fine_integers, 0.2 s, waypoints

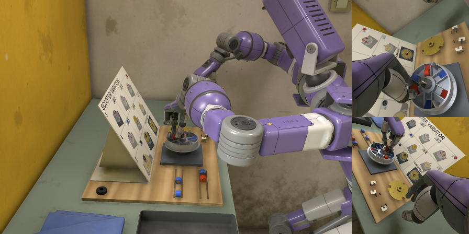R 471 -271 149, 0 0 -100, 82 57 0, 29, tips 15 25 124, 23 69 126, 6 69 125, -10 40 66. L 555 -1 104, 11 8 -99, -56 83 0, 2, tips 15 -33 124, 16 -57 126, 7 -44 64, -10 -42 56. Base. Camera 441 1114 657, 9 -91 -40, -99 -11 2
47092,-27099,14889,-14478,-27863,35,2850,1473,2502,12429,2346,6851,12556,609,6854,12513,-987,4010,6559,55531,-62,10430,-8843,28766,620,247,1498,-3346,12422,1585,-5744,12571,683,-4442,6366,-1030,-4217,5640,0,0,0

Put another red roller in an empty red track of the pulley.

47126,-27106,14859,-14477,-27862,35,2846,1490,2509,12430,2342,6846,12558,607,6871,12519,-992,4067,6519,55550,-108,9436,-8861,28761,625,0,1612,-4584,12043,1787,-4521,12155,675,-4437,6347,-1028,-4220,5632,0,-3,0
